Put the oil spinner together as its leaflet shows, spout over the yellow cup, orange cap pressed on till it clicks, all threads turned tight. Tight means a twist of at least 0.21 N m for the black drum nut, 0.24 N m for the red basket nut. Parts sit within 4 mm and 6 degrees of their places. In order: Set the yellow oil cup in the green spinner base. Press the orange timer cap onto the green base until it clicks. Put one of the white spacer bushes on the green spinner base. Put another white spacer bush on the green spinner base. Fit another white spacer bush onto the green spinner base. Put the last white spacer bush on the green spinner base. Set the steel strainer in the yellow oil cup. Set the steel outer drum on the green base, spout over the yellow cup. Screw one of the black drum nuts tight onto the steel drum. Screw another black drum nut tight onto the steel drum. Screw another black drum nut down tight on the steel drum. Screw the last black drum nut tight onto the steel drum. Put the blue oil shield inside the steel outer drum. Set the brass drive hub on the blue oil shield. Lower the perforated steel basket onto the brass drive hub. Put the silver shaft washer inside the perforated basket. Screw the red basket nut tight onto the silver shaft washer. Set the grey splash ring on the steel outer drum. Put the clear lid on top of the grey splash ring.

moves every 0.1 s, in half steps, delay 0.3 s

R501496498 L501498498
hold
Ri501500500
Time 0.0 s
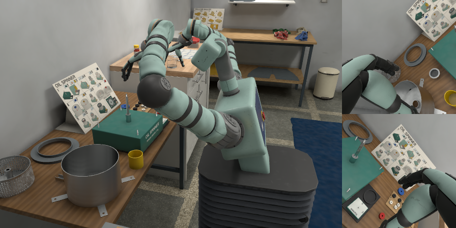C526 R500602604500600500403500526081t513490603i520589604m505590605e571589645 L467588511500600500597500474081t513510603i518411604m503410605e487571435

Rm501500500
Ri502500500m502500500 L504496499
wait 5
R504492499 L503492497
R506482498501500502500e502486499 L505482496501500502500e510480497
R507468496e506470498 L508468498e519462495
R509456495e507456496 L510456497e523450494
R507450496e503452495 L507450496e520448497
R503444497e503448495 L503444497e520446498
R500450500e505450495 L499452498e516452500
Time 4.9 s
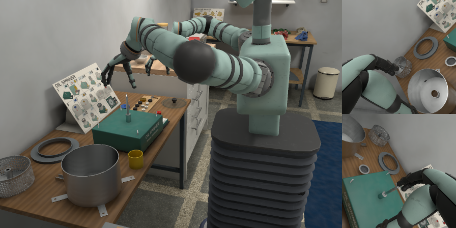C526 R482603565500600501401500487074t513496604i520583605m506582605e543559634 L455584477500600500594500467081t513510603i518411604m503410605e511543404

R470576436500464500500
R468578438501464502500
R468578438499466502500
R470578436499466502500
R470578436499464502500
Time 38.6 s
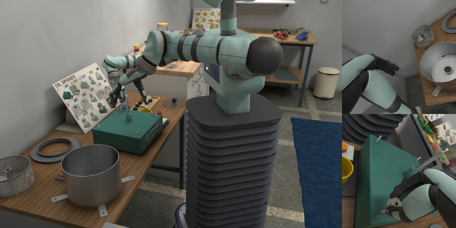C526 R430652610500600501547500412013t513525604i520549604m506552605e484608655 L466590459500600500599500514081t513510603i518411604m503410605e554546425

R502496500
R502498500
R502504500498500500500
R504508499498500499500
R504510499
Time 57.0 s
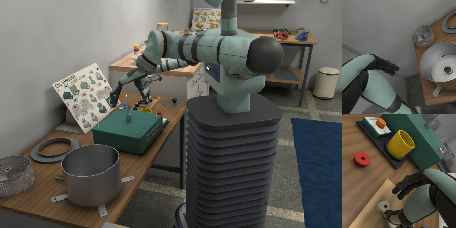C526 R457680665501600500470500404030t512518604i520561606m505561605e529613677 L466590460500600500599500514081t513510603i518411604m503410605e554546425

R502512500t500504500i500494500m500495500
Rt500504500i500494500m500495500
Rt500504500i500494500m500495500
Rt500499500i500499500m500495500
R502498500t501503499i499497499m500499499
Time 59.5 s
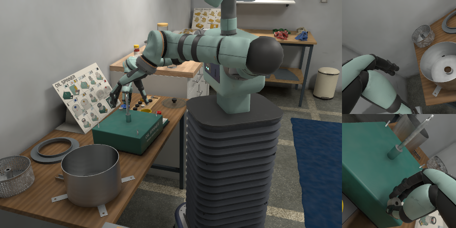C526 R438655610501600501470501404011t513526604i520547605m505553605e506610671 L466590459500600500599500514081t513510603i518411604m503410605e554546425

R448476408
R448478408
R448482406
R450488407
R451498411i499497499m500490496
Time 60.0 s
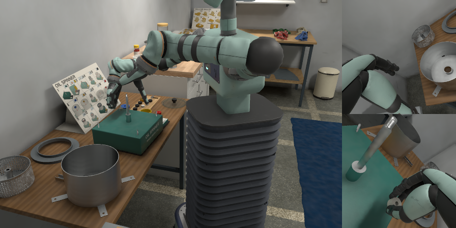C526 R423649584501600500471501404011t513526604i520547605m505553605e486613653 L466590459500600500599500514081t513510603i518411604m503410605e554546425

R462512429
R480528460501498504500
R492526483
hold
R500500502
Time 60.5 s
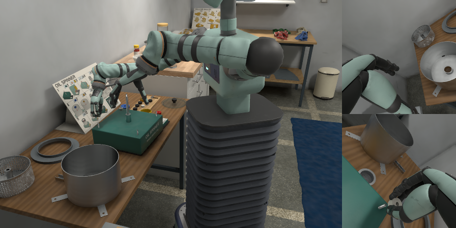C526 R410650561501600500471501404011t512526604i520546605m505553606e472611630 L466590459500600500599500514081t513510603i518411604m503410605e554546425

hold
R502498501
R504500501499500502500
R509504502495500505500t500513496i500498499m500489495
R509508502
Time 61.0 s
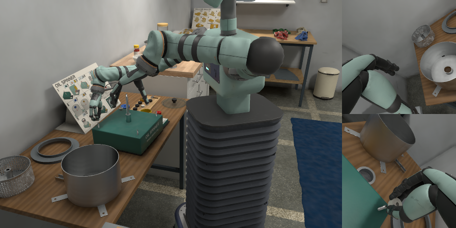C526 R410653560500600501471501404011t512526604i520546605m505553606e472612626 L466590459500600500599500514081t513510603i518411604m503410605e554546425

R505512503499500502500
R502512501
R502514500
R502510501
R502502501
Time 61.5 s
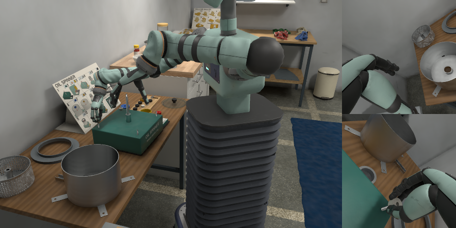C526 R411655560497600499471498404010t512527604i520546604m505553605e474615628 L466590459500600500599500514081t513510603i518411604m503410605e554546425

hold
hold
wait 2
R500508502
R500520502i499499500m500488495
R500524502
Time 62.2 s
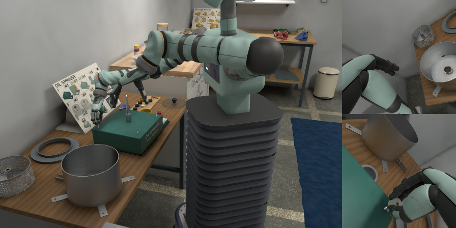C526 R411657560497600499471498404010t512527604i520546604m505553606e474616627 L466590459500600500599500514081t513510603i518411604m503410605e554546425

R500520502
R500510500
hold
R502500501
hold
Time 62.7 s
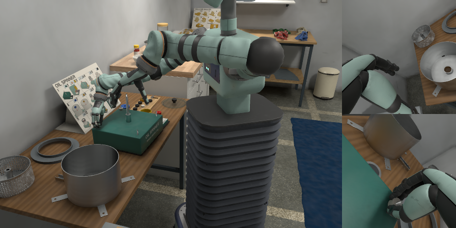C526 R411663560497600499472498404010t512527604i520546605m505553606e475617626 L466590459500600500599500514081t513510603i518411604m503410605e554546425

R500500502i500499500m500490495
R502498501
hold
Rt499513496m499488495
hold
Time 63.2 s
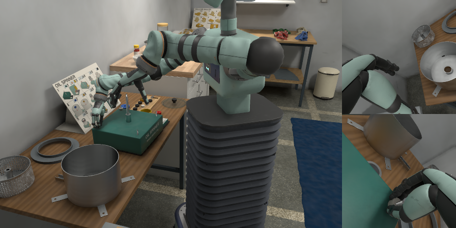C526 R411663560497600498471498404010t513526604i520546605m505553605e475617626 L466590459500600500599500514081t513510603i518411604m503410605e554546425

R502496501
hold
hold
hold
Rt500512496i499500499
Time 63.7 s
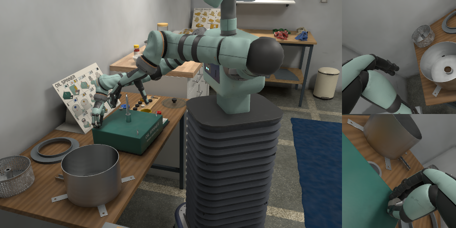C526 R411663560497600499471498404010t512527604i520546605m505553605e475617626 L466590459500600500599500514081t513510603i518411604m503410605e554546425

Rt500506499m500494498
Rt500499500i500500501m500499500
Ri500501501m500501500
Rt500499500i500502500m500502500
Rt500499500i500502500m500502500
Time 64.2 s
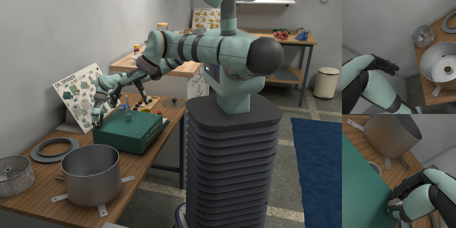C526 R411663560497600499471498404011t512526604i520546604m504554605e475617626 L466590459500600500599500514081t513510603i518411604m503410605e554546425

Rt500497500i500504500m500503500
Rt500492500i501513500m500507500
Rt501493500i500512500m501505500
Rt501497500i500508500m501502500
hold
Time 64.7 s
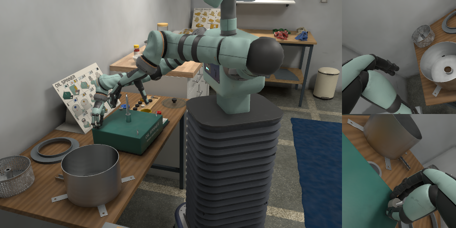C526 R411663560497600499471498404018t512523604i520550605m504557606e475617626 L466590459500600500599500514081t513510603i518411604m503410605e554546425

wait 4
R503498503
hold
hold
R500494502
R501476504
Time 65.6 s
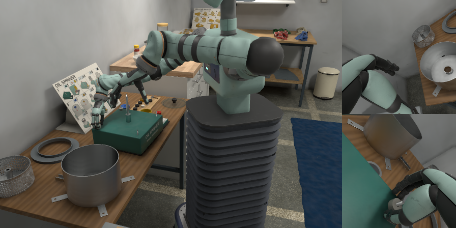C526 R411663560497600499471498404030t513518604i520560605m505561606e475618626 L466590459500600500599500514081t513510603i518411604m503410605e554546425

R505454511
R515444535500498500500
R524444562500496498500
R531458585500494498500
R537476598500494498500
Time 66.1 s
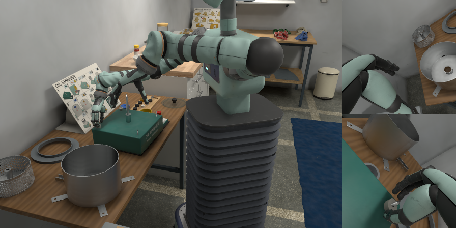C526 R411659561497600499471498404029t513518604i520560605m505561606e475616628 L466590459500600500599500514081t513510603i518411604m503410605e554546425

R538490604500492498500
R539496606500492498500
R541502605501494498500
R540506603501494498500
R538508604501492498500
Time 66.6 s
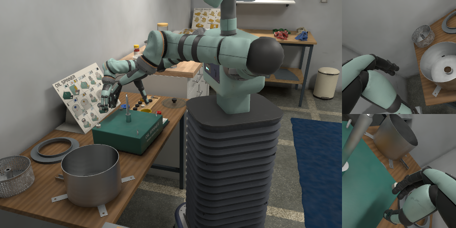C526 R419649584497600498476498403029t513518604i520560605m505561606e483613649 L466590459500600500599500514081t513510603i518411604m503410605e554546425

R538512604501492498500
R540516603501494498500
R542518603501494498500e552494536
R542520601500492498500
R541522599500492498500
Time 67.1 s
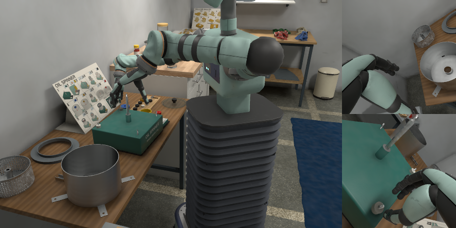C526 R429651612498600499483499402029t513518604i520560605m505561606e497609667 L466590459500600500599500514081t513510603i518411604m503410605e554546425

R542526601501494498500
R541528599501494498500
R541530599501494498500
R539534598504494499500
R537542592504492499500
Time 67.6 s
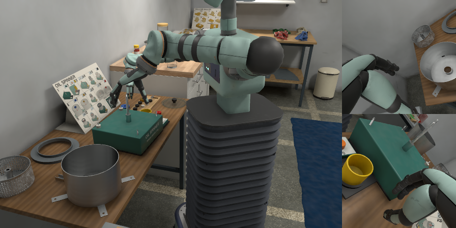C526 R440657640499600498489498401029t513518604i520560605m505561606e511606676 L466590459500600500599500514081t513510603i518411604m503410605e554546425

R535550582502492500500
R526550555
R515546527501498498500
R506526509
R502506501
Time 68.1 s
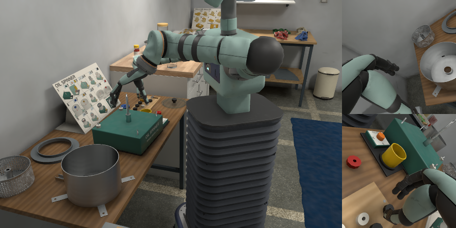C526 R449667664500600499495499400029t513518604i520560605m505561606e517607678 L466590460500600500599500514081t513510603i518411604m503410605e554546425

hold
hold
R502512500502498501500
R501528498
R501530496
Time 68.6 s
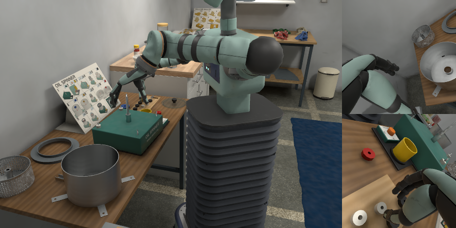C526 R452675669501600499496499400029t513518604i520560605m505561606e516610676 L466590460500600500599500514081t513510603i518411604m503410605e554546425

R501528498500500502500t500503500i500497500m500496500
R502526500t500505500i500495500m500494500
R502522500i500495500m500494499
R502510500t500504500i500495500m500494499
Rt500504500i500495500m500494500
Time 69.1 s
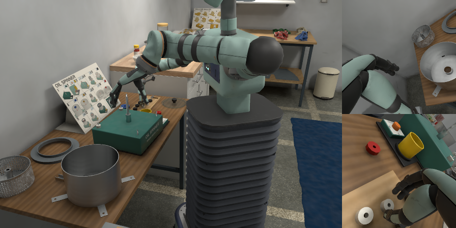C526 R452682669500600500497500400028t513519604i520560605m505560606e514614673 L466590460500600500599500514081t513510603i518411604m503410605e554546425

R502498500t500504500i500494500
Rt500501500i500499500m500500499
Rt500505499i499498499m500499499
Rt500506498m500499499
Rt501507498i499496499m500496499
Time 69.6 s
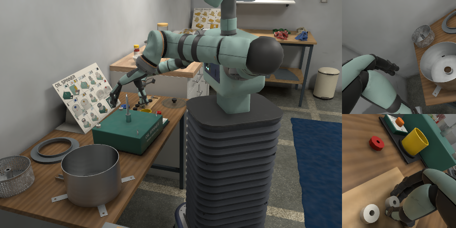C526 R452686669500600500497500400016t513523605i520553606m505552606e513616671 L466590460500600500599500514081t513510603i518411604m503410605e554546425

hold
R501498498
hold
hold
hold
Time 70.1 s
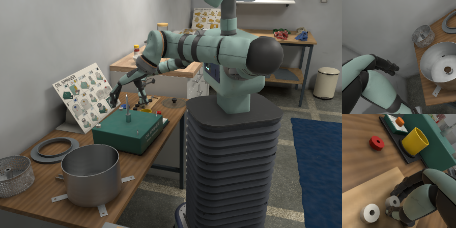C526 R452686669500600500497500400015t513524604i520553606m506552605e513616671 L466590460500600500599500514081t513510603i518411604m503410605e554546425

R503476495t501510497i499494498m500496498
R503454487t501516495i499492497m499493497
R502442460
R504442431
R503446413
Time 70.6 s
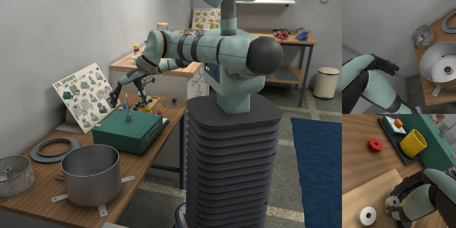C526 R452683668500600501497501400014t513524604i520552606m506551605e514615672 L466590460500600500599500514081t513510603i518411604m503410605e554546425

R503452404
R504458400
R503462396
R503464396
R505466396
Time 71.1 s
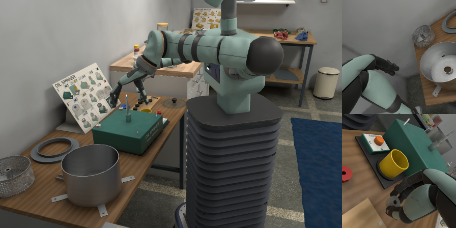C526 R452670650500600502497502400013t513525604i520552605m505551605e520610677 L466590459500600500599500515081t513510603i518411604m503410605e554546425

R505466396
R503468396
R503472394
R505474394e454522466
R507474393e453526460
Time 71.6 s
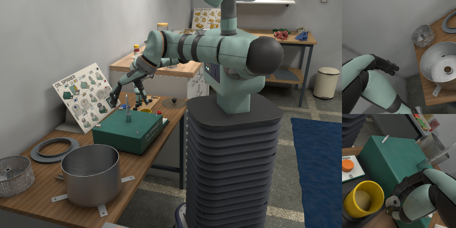C526 R453660619500600501497501400013t513525604i520552605m505551605e516610676 L466590459500600500599500514081t513510603i518411604m503410605e554546425

R508476393e450526455
R511480394e448524449
R511480394e449524443
R511480394e447522435
R511482394e447522429
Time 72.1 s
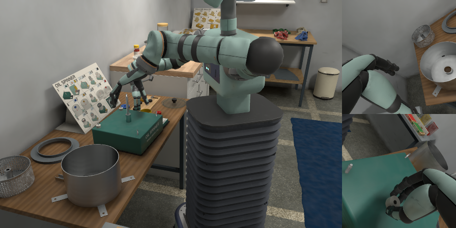C526 R455654589500600501497501400013t513525604i520552605m505551605e503615667 L466590459500600500599500514081t513510603i518411604m503410605e554546425

R509484395e452520421
R509486395e455516416
R509490397e460514415
R511498404e472514418
R508508434e487516439
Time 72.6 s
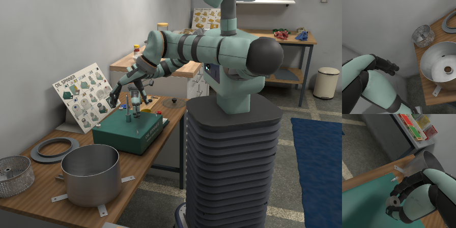C526 R457650560500600501497501400013t513525604i520552605m505551605e489621648 L466590459500600500599500514081t513510603i518411604m503410605e554546425

R504516466
R503512487
Rt501510497i499494498m501495498
hold
Rm500495498
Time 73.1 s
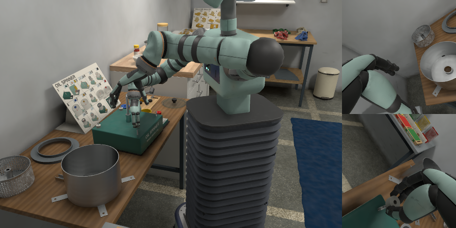C526 R459652541500600501497501400013t513525604i520552605m505551605e482624630 L466590459500600500599500514081t513510603i518411604m503410605e554546425

hold
hold
R500498502
R501498504
hold
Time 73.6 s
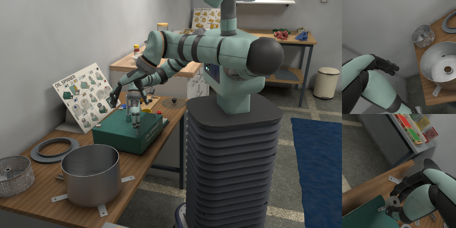C526 R459653541500600501497501400014t513525604i521552605m505551605e483625630 L466590459500600500599500514081t513510603i518411604m503410605e554546425

hold
hold
R500502500
R498508500
R499512502
R500512502
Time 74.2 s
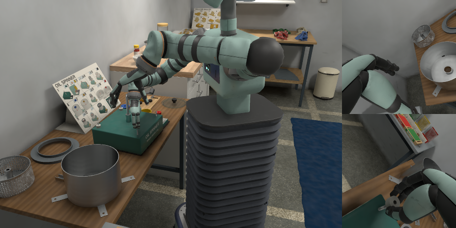C526 R458653541500600500497500400014t513525604i521552605m505551605e483625630 L466590459500600500599500514081t513510603i518411604m503410605e554546425

R502510501
R502510501
hold
R500500502
hold
